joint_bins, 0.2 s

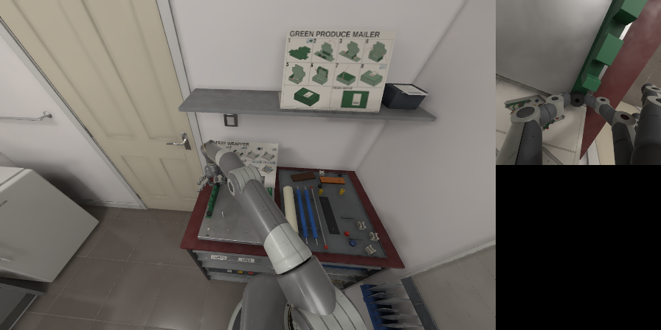R joints -33 76 6 38 -28 79 -97, 686 432 65, 0 0 -100, -36 93 0, 22, tips 0 -26 175, 30 114 166, 0 19 177, -30 113 167. Torso joints 838. Base. Camera 22 165 891, 72 7 -69, 10 -99 0

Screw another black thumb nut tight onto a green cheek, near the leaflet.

125 128 119 128 137 128 187 12 128 128 128 128 124 130 128 128 128 128 124 130 128 128 128 128
